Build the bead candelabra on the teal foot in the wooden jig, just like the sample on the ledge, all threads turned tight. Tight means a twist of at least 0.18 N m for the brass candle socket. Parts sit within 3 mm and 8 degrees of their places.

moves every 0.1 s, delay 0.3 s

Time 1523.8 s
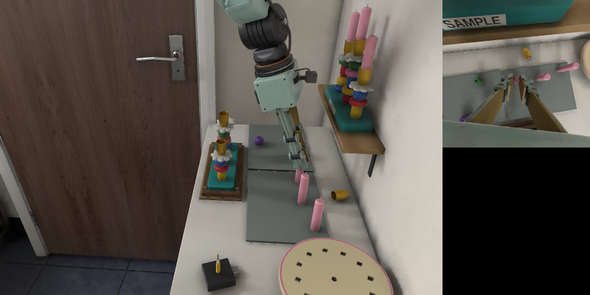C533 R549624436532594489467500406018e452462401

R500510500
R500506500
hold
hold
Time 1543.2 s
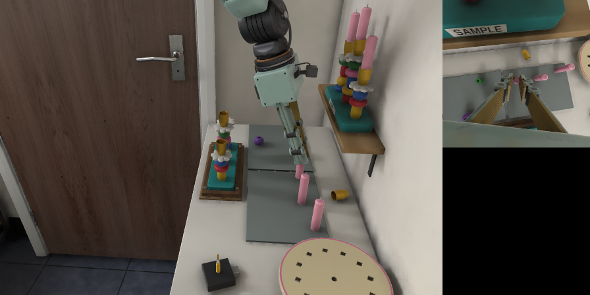C533 R549624436532594488467500406018e451461401

R500506501
hold
hold
hold
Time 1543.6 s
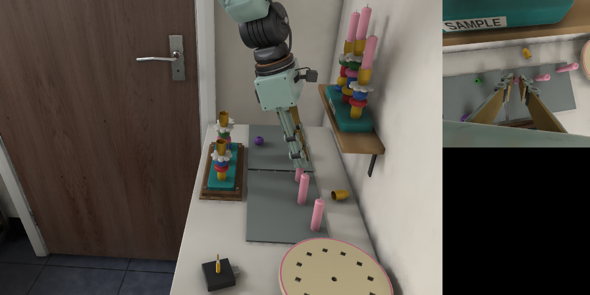C533 R550628436532594488467500406018e453464401

R500501499500500500511
hold
hold
hold
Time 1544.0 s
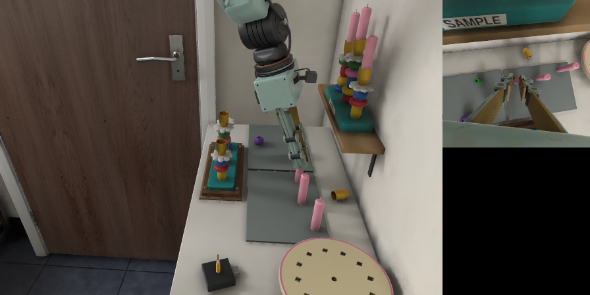C533 R549628436532594489467500406018e453464401

hold
hold
hold
hold
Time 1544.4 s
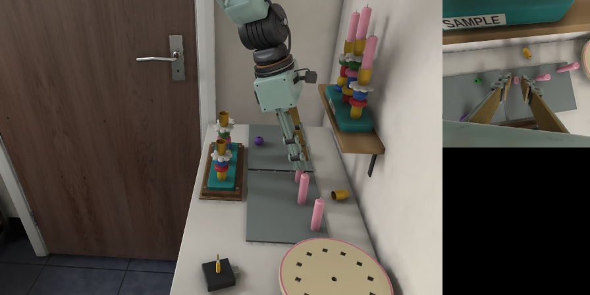C533 R549628436532594489467500406030e453464401

hold
hold
hold
hold
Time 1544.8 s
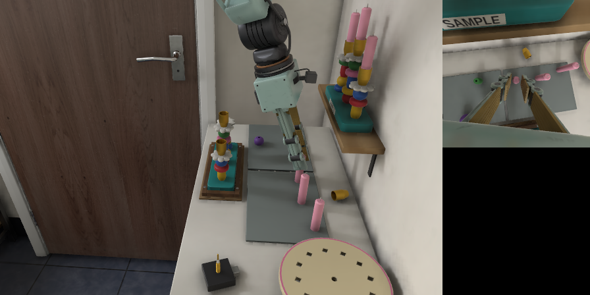C533 R549628436532594489467500406030e453464401

hold
R500483500
R500467500500500500506
R499466500
R500481501
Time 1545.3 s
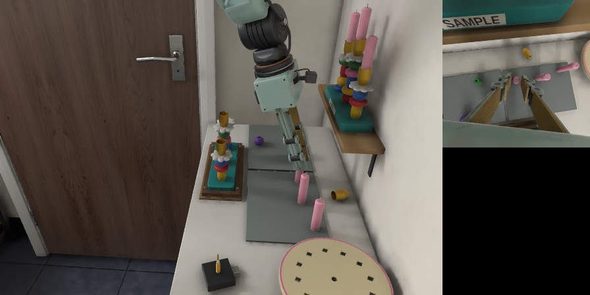C533 R550626436532594489467500406030e452462401

R500494500
hold
hold
hold
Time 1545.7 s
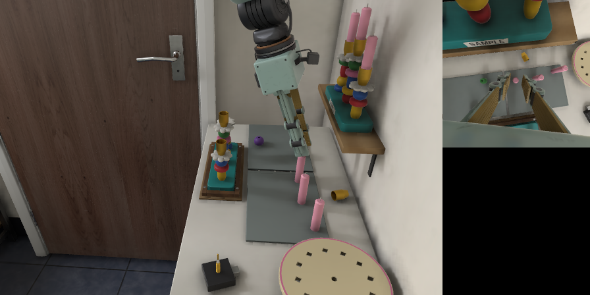C533 R549616436532594489467500406036e449456399

hold
hold
R500515500
R501529500
R501533501
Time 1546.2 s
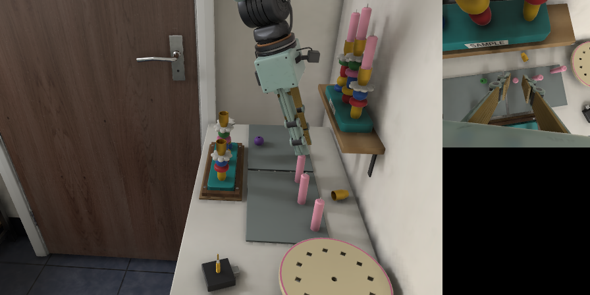C533 R549616436532594489467500406036e449456399

R500522500
R500510501
R500504500
hold
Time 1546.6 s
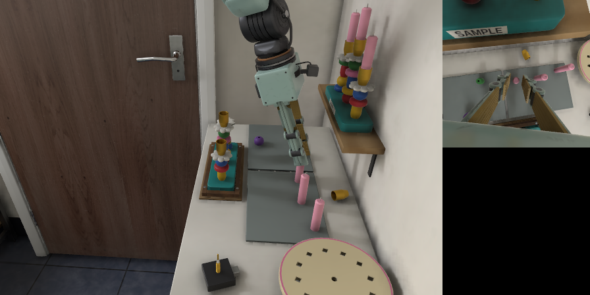C533 R550626436532594488467500406036e452463401

R499499500500500500478
hold
hold
hold
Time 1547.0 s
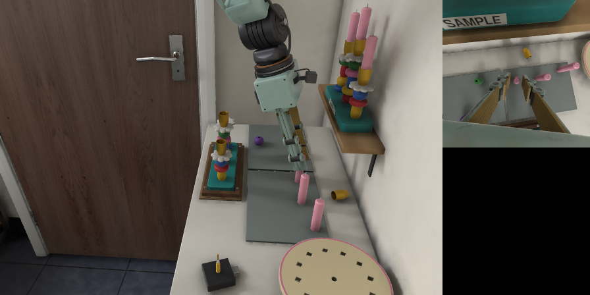C533 R550628436532594489467500406036e453464401

hold
hold
R500500500500500500493
R500500500500500500504
hold
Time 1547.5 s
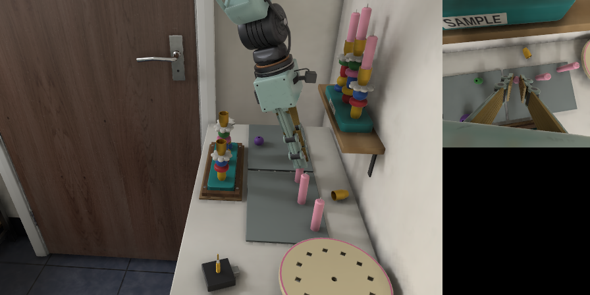C533 R549628436532594488467500406018e453464402

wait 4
R500491500
R500484500
R500490499
R500504499
R501512500
R500510500
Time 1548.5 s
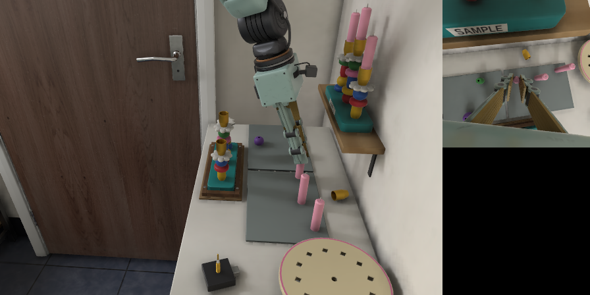C533 R549624436532594489467500406018e451461401

R500506500
hold
hold
hold
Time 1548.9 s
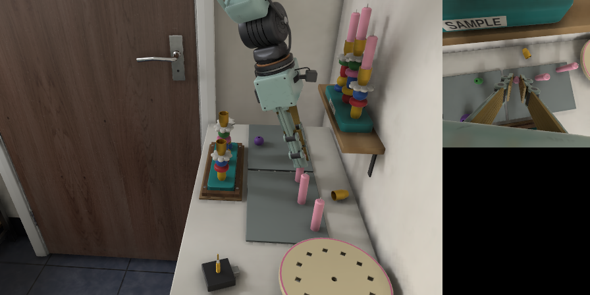C533 R549628436532594488467500406018e453464401

R500501500500500500511
hold
R500500500
hold
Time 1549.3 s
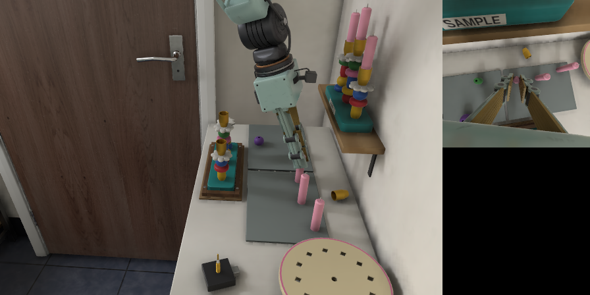C533 R549628436532594488467500406026e453464401

hold
hold
R500483500
R500468500500500500506
R499467500
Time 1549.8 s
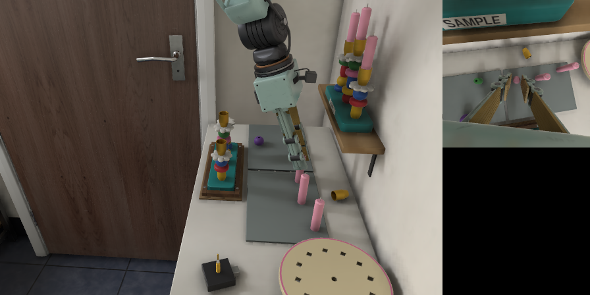C533 R549628436532594488467500406030e453464401

R500480500
R500493500
hold
R501500500
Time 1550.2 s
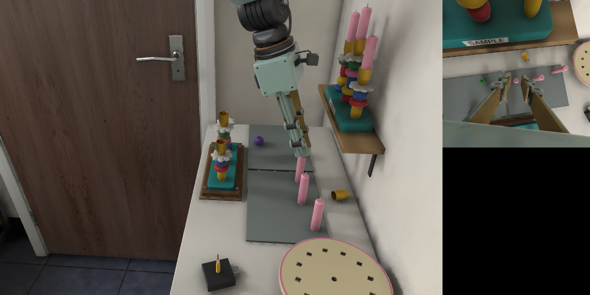C533 R549617436533594489467500406036e449457399

hold
hold
hold
R500516500
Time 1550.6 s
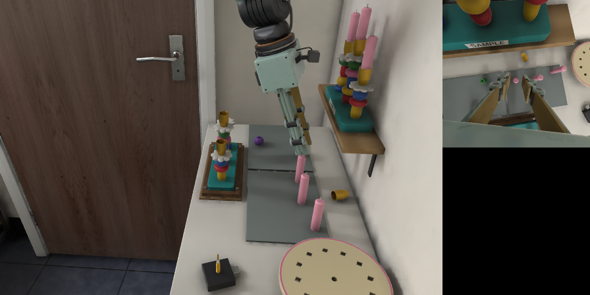C533 R549616436532594489467500406036e449456399

R500530500
R501533500
R500522500
R500510500
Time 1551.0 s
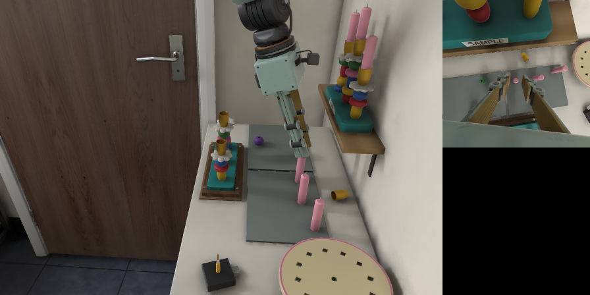C533 R550622436532594488467500406036e451460400

hold
hold
R500500500500500500478
hold
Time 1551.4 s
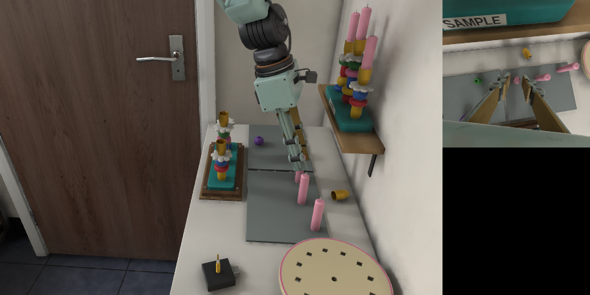C533 R550628436532594488467500406036e453464401

R500500500
hold
hold
hold
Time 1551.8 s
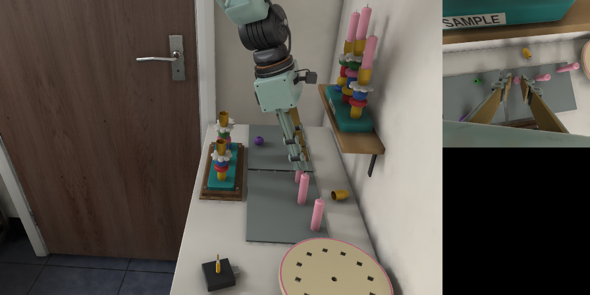C533 R550628436532594488467500406019e453464401

R500500500500500500493
R500500500500500500504
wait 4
R500491500
R500484500
R499490500
R500504501
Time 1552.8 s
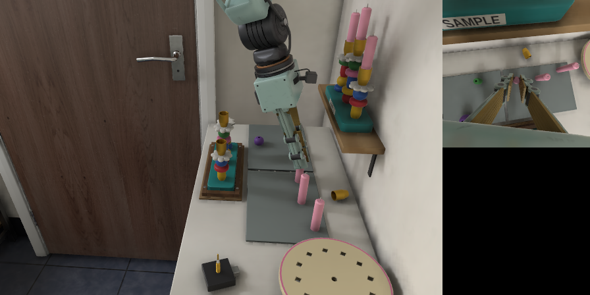C533 R550627436533594488467500406018e452463401

R501512501
R500510500
R500506500
hold
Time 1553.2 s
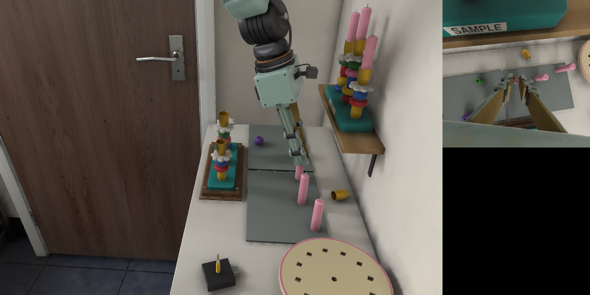C533 R550626436532594488467499406018e452463401

hold
R500500500
R500501500500500500511
hold
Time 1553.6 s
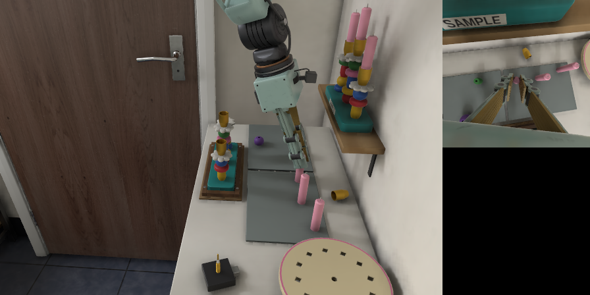C533 R550628436532594488467500406018e453464401

R500500500
hold
hold
hold
hold
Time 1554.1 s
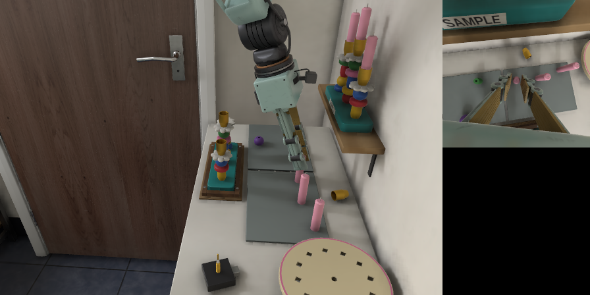C533 R550628436532594488467500406030e453464401

hold
hold
hold
hold
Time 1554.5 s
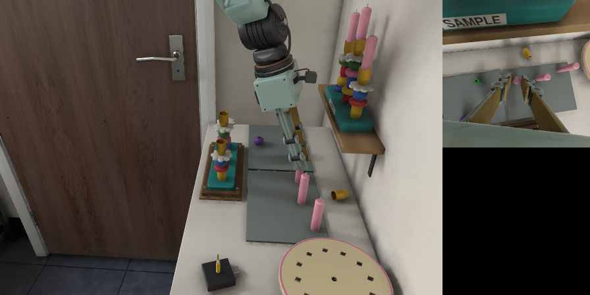C533 R550628436532594488467500406030e453464401

hold
R500483500
R500467500500500500506
R499466500
R499480500
R500494499500500501500
R500497500
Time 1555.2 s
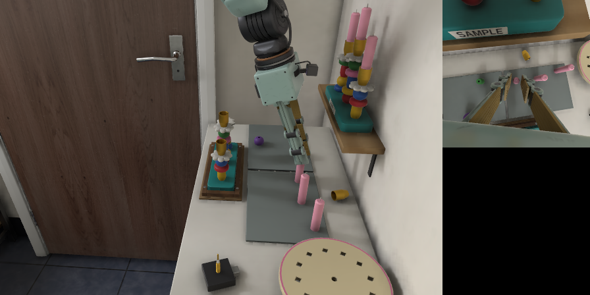C533 R550619436533594489467500406034e449457399

hold
hold
hold
hold
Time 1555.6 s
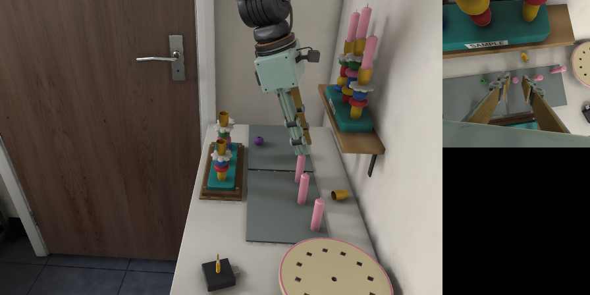C533 R549616436532594489467500406036e449456399

R500515500
R500530500
R501533500
R500522500
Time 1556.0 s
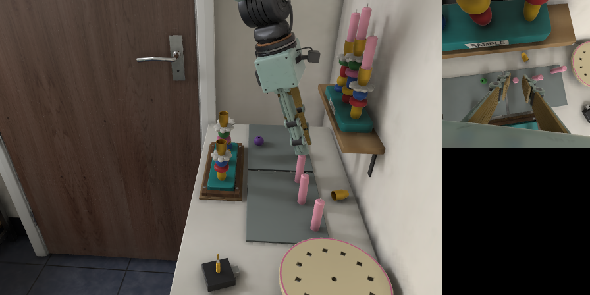C533 R549617436532594489467500406036e449458399

R500509500
hold
hold
R500500500500500500478
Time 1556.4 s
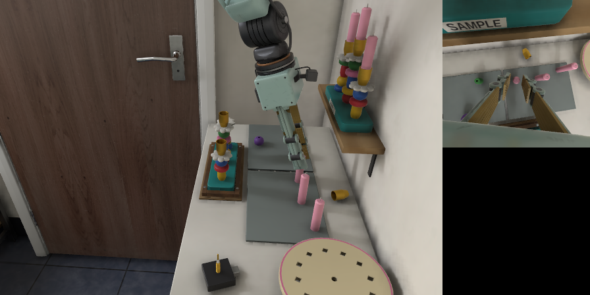C533 R550628436532594489467500406036e453464401

hold
hold
hold
hold
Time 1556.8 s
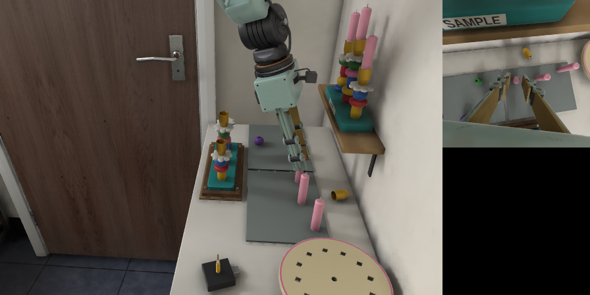C533 R550628436532594489467500406029e453464401

hold
R500500500500500500493
R500500500500500500504
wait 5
R500491500
R500484500
R499490500
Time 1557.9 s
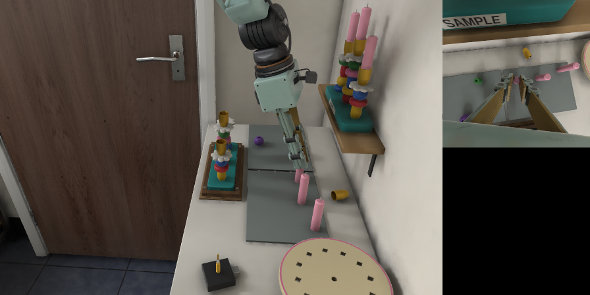C533 R550628436532594489467500406018e453464401

R500504500
R501512500
R500510500
R500506500
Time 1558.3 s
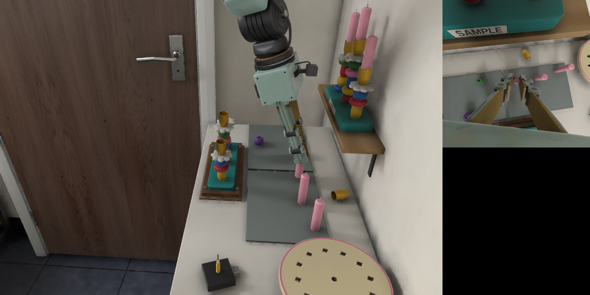C533 R549625436532594489467500406018e452462401

hold
hold
hold
R500500500500500500511
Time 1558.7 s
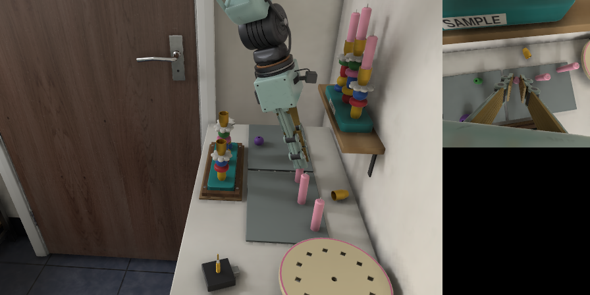C533 R549628436532594489467500406018e453464401

hold
hold
hold
hold
hold
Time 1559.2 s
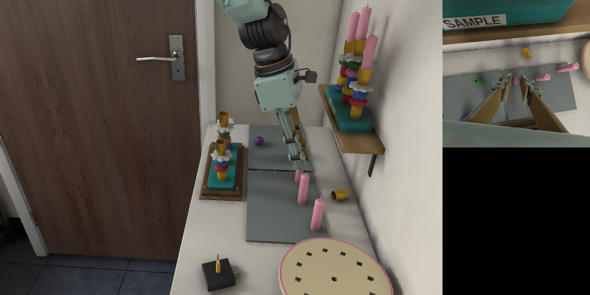C533 R550628436532594489467500406030e453464401

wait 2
R500483500
R500468500500500500506
R499467499
R500481500
R500493500
